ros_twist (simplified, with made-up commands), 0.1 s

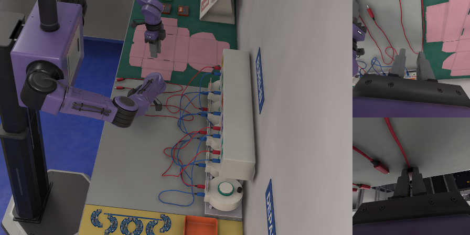R 305 121 820, -57 3 -82, -5 -100 0, 11. L 406 312 999, 13 -4 -99, 31 95 0, 27. Base. Camera 500 -1442 2329, 1 72 -70, 99 7 9

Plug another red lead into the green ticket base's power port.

right_twist: {linear: {x: -0.001, y: -0.008, z: 0.063}, angular: {x: 0.00, y: 0.00, z: 0.00}}
right_gripper: {position: 0.000}
left_twist: {linear: {x: 0.000, y: 0.000, z: 0.000}, angular: {x: 0.00, y: 0.00, z: 0.00}}
left_gripper: {position: 0.027}
cmd_vel: {linear: {x: 0.000, y: 0.000}, angular: {z: 0.00}}
